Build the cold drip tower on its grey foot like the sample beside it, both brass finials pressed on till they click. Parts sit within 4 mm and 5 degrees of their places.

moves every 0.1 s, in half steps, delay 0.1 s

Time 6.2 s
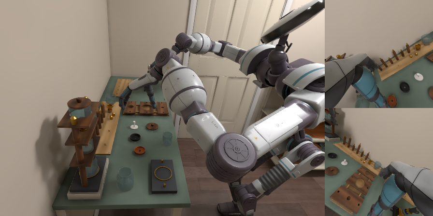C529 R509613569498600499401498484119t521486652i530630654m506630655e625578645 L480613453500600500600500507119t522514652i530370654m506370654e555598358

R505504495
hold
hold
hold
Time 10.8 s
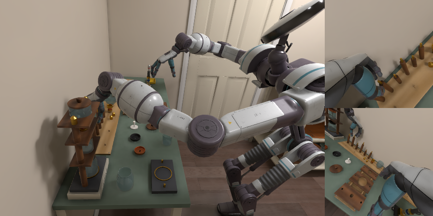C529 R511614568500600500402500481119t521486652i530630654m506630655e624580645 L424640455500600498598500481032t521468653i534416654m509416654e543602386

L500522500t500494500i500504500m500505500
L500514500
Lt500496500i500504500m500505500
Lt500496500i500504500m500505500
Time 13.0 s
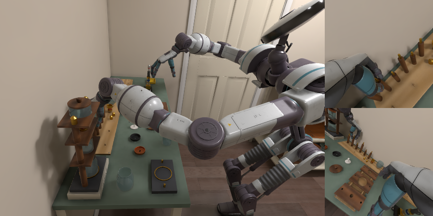C529 R510614567500600500402500482119t521487652i533628654m509630654e622582644 L425644455500600498598500481013t522459653i533426655m509425655e544603386

R431514439t500510501i500490500m500490500 L502460496
R423516428500498498500t500510500i500491500m500490500 L520448484500498500500
R421514421t500510500i500490500m500489500 L540444469
R420514419502498500500t500510500i500490500m500489500e392554428 L563448452500496500500e528490425
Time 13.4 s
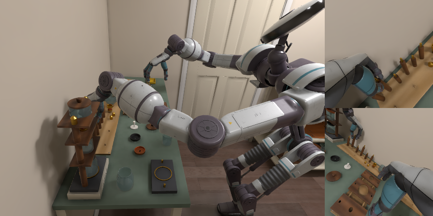C529 R497616555501600499402501480097t522498653i533614655m509618654e601601634 L426637454500600498598500482013t522459653i534426655m508425655e544601383

R420512419502498502500t500510500i501490500m500489500 L576458441t500491497m500506497e537494412
R419512421502496502500t500511500i501490500m500490500 L583470438500496498500t500490497i499504498m500507497e546500409
R419514421t500511500i500489500m500490500 L585478438500494498500t500489497e549504414
R417516423500498502500t500511500i500489500m500489500 L585482438500494498500e553504416
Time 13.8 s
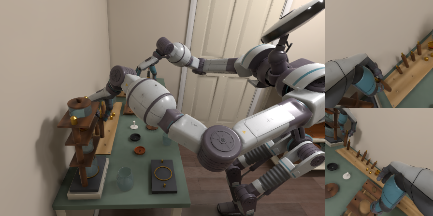C529 R480619539502600500402502478071t522511653i534601655m509604654e579611619 L440628443499600498599501485012t522458653i534426654m509425655e551600366

R417516423500498502500t500510500i500489500m500489500 L587486437500494498500e557504419
R417514421500496502500t500509500i500495500m500489500 L587488435501494496500e558504423
R419512421t500509500i500495500m500495500 L587490435501494496500e562500423
R419512423500498502500t500508500i500496500m500495500 L585494434501494496500e566498426
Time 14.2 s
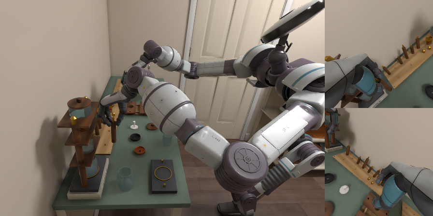C529 R463622523502600500403502476044t522524653i534588655m509590655e562614602 L458624430499600498599501489012t522458653i534426654m509425655e562601349

R417512423500498502500t500503500m500496500 L585494436500494498500e570494426
R417512423t500499500m500499500 L587496437500494498500
R419514423499498504500t500506499i499496499m500497499 L589500437500494498500
R419512423499498504500t500501500i500499500m500499500 L587500435500494498500
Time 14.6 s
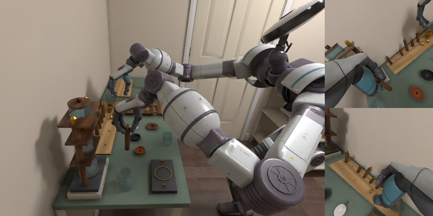C529 R446625507503600500403503475034t522530653i534584655m509585655e549614584 L475623417499600498600501494012t522458653i534426654m509425655e577600334

R419514425502498502500t500503500i500499500m500498500 L587502435500496498500
R426516432t500499500i500502500m500501500 L587506435500496498500
R439516442 L585512436500496498500
R457514460499500504500i500501500 L585518438500494498500e600474444
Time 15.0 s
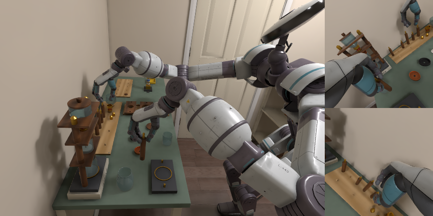C529 R429628491503600500404503473030t522533653i534583654m509584654e539610564 L493623403499600498600501497012t522458653i534426654m509425655e595599321

R471512476 L582524440t499492497i499503499m500506497
R485510492 L571532449t499490497i499504499m500507497
R494506497 L558542459502498498500
L536540474t499493499i500502500m500505498
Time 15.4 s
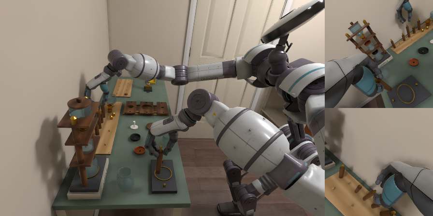C529 R423630485502600500404502473032t522532653i533584654m509585654e536609556 L510628391499600498600501500012t522459653i533426654m509426655e615594310

R498502500 L516532486500500498500
L505520495t500493498
L500512498
R500500502
